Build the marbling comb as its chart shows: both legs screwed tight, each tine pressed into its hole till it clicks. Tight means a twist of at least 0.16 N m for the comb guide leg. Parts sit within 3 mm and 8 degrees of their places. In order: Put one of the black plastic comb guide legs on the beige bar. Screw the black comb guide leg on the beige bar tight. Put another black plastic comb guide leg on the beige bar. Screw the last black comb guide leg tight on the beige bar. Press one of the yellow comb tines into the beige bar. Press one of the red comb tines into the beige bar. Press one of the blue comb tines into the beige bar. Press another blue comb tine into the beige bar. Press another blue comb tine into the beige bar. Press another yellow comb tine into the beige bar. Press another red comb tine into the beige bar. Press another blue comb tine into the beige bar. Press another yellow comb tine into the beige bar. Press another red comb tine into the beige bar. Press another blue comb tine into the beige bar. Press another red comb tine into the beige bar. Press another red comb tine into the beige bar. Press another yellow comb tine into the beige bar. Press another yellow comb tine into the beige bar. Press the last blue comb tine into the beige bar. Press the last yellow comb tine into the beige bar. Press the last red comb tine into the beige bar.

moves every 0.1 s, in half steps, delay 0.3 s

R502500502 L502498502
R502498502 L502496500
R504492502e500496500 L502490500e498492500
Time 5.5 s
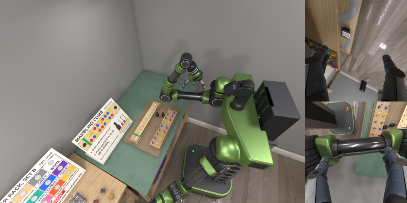C549 R556688437500600500403500526126t500425646i512574647m488574647e509712449 L433803235459588475589533470126t500575645i512426647m488426647e515772291

R504484502e500488500 L502482500e498484500
R504476502e500478500 L502472502e498474500
R504468502e500470500 L502464502e498464500
R502458502e500462500 L502456502e498456500
R502450502e500454500 L502448502e498450500
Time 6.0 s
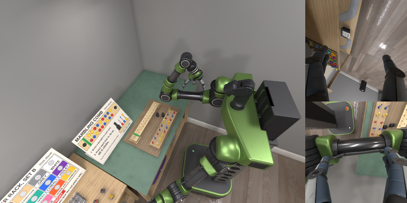C549 R556687437500600500403500525126t500425646i512574647m488574647e509711449 L433802235459588475589533470126t500575645i512426647m488426647e515771291

R502440502e500444500 L502440502e498446500
R504434502e500436500 L502430500e496442498
R504436502e500440500 L502434500e496442498
R504442502e500446500 L502438500e498442500
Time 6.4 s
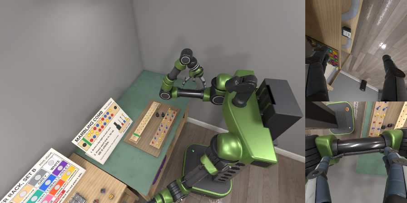C549 R556679437500600500403500525126t500425646i512574647m488574647e509703449 L433794235459588475589533470126t500575645i512426647m488426647e515763291

R502444502e500448500 L502442502e498442500
R502444502e500448500 L502442502e498442500
R502442502e500446500 L502440502e498442500
R502442502e500446500 L502440502e498442500
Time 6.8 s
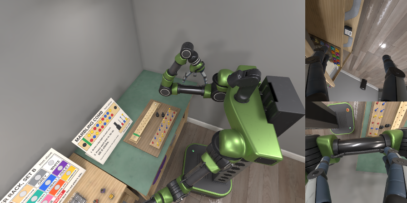C549 R557669437500600500403500525126t500425646i512574647m488574647e509693449 L433784235459588475589533470126t500575645i512426647m488426647e515754291

R504444502e500448500 L502442502e498442500
R504444502e500448500 L502440502e498442500
R504446502e500448500 L502442502e498442500
R502442502e500446500 L502440502e498442500
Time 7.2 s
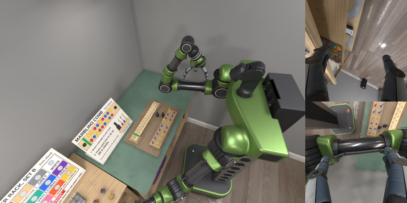C549 R556660437500600500403500525126t500425646i512574647m488574647e509684449 L433775235459588475589533470126t500575645i512426647m488426647e515745291

R502444502e500448500 L502442500e498442500
R502444502e500448500 L502442500e498442500
R504446502e500450500 L502444500e498442500
R504442502e500446500 L502440502e498442500
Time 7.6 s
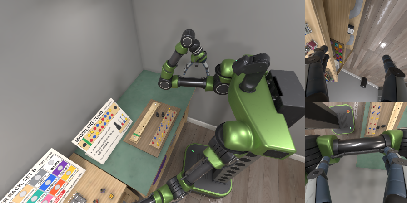C549 R556651437500600500403500525126t500425646i512574647m488574647e509675449 L433766235459588475589533470126t500575645i512426647m488426647e515736291

R504442502e500446500 L502440502e498442500
R504442502e500446500 L502440502e498442500
R502446502e500448500 L502442502e498442500
R502446502e500450500 L502444502e498442500
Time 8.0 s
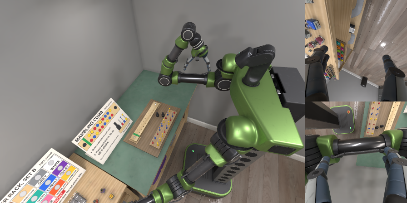C549 R556642437500600500403500525126t500425646i512574647m488574647e509666449 L433757235459588475589533470126t500575645i512426647m488426647e515727291

R502444502e500448500 L502442502e498442500
R504444502e500446500 L502442502e498442500
R504442502e500444500 L502438502e498442500
R504444502e500448500 L504440502e498442500
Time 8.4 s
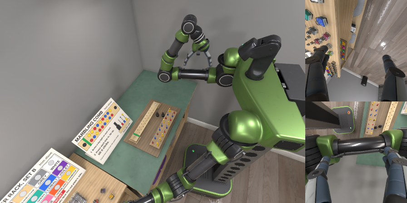C549 R556633437500600500403500525126t500425646i512574647m488574647e509657449 L433749235459588475589533470126t500575645i512426647m488426647e515719291

R504442502e500446500 L504440502e498442500
R504442502e500446500 L504440500e498442500
R504444502e500448500 L502444500e498442500
R504444502e500448500 L502440500e498442500
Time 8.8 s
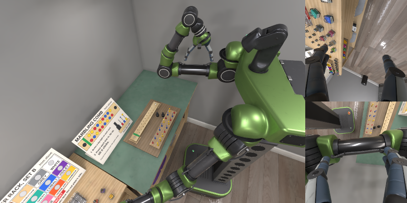C549 R556626437500600500403500525126t500425646i512574647m488574647e509650449 L433740235459588475589533470126t500575645i512426647m488426647e515712291

R502444502e500448500 L502442502e498442500
R502446502e500450500 L502442502e498442500
R502446504e500450500 L502444502e498442500
R504444502e500448500 L502442502e498442500
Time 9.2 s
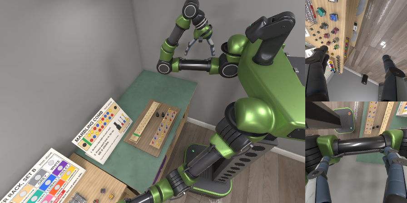C549 R556615436500600500403500525126t500425646i512574647m488574647e509639449 L433730235459588475589533470126t500575645i512426647m488426647e515701291

R504442502e500446500 L502442502e498442500
R504442502e500446500 L502440502e498442500
R504444502e500448500 L502440502e498442500
R504448502e500452500 L504444502e498444500
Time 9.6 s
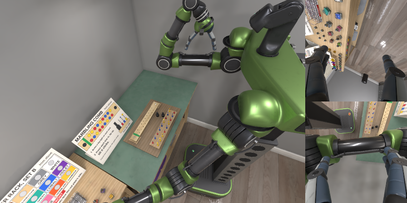C549 R556607437500600500403500525126t500425646i512574647m488574647e509630449 L433722235459588475589533470126t500575645i512426647m488426647e515692291

R504454504e502458500 L504450502e500446502
R504462504e502466500 L504460502e500450502
R504470504 L502470502e500460502
R504480502 L502478502e498474500
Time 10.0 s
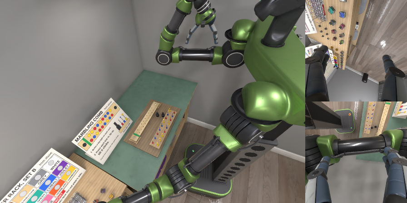C549 R556598436500600500403500525126t500425646i512574647m488574647e509622449 L433713235459588475589533470126t500575645i512426647m488426647e515683291

hold
hold
hold
hold
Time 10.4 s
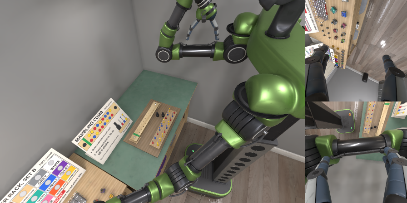C549 R556595437500600500403500525126t500425646i512574647m488574647e509618449 L433710235459588475589533470126t500575645i512426647m488426647e515678291

hold
B500495494
B499485480
B497471462
B495459446
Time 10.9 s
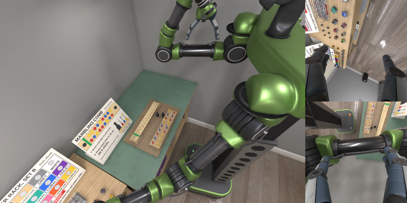C549 R557594437500600500403500526126t500425646i512574647m488574647e510618450 L433710236459588476589533470126t500575645i512426647m488426647e515678292

B494451436
B493449432
B494451435
B495458444
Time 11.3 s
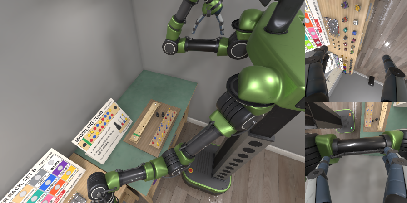C549 R573594457501600500408500539126t500425646i512574647m488574647e529618479 L421710276456588482584533457126t500575645i512426647m488426647e511679320

B496469459
B497483476
hold
hold
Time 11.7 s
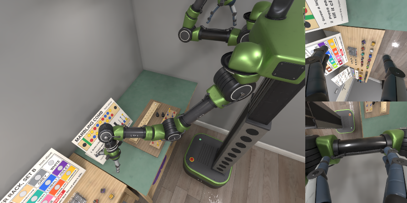C549 R597595480500600499416500554126t500425646i512574647m488574647e554618504 L418708325453588488576533444126t500575645i512426647m488426647e512678352

hold
hold
hold
hold
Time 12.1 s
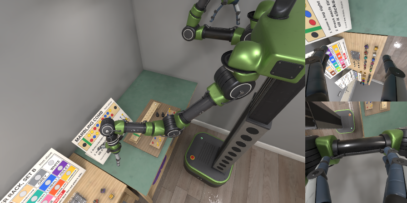C549 R597594478500600500416500555126t500425646i512574647m488574647e557618506 L416710327453588490575533443126t500575645i512426647m488426647e512678354

hold
hold
hold
hold
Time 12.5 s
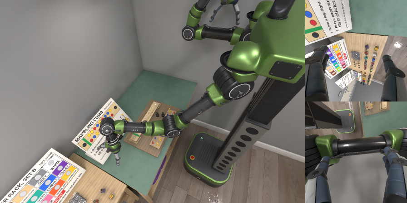C549 R598594480500600500417500555126t500425646i512574647m488574647e557618507 L417709328453588490575533443126t500575645i512426647m488426647e512678355

hold
hold
hold
L499500516502496506500t500496500i500504500m500504500
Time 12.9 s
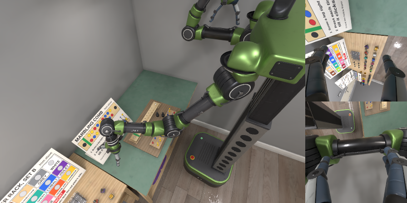C549 R597594479500600500416500555126t500425646i512574647m488574647e557618506 L416710327453588490575533443126t500575645i512426647m488426647e512678354

L491506533503492510500t500488500i500512500m500512500
L483512558507486517500t500488500i500512500m500512500
L478516580510480523500t500489500i500511500m500511500
L478520602514474529500t500489500i500511500m500511500
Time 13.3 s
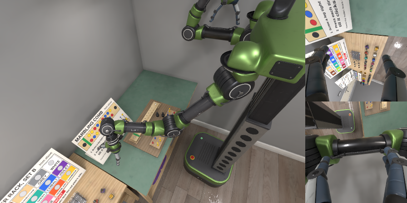C549 R598594479500600500416500555126t500425646i512574647m488574647e557618506 L416710329452587490575535445121t500570646i512432647m488432647e512679355

L481522614517468533500t500489500i500511500m500511500
L490524621521466532500t500489500i500511500m500511500
L496524621522464530500t500489500i500511500m500511500
L506526620526464526500t500489500i500511500m500511500
